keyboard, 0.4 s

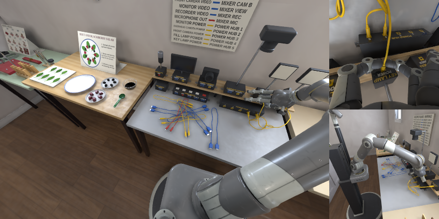R 655 582 510, -14 86 49, -89 -33 33, 4, tips 0 -15 156, 30 114 165, 0 12 159, -30 114 166. Base. Head 16 52. Camera 701, 0 79 62, 100 0 0

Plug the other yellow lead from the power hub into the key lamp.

> z12 thumb 0 -2 1 index 0 6 -5 middle 0 1 0 ring 0 5 -4
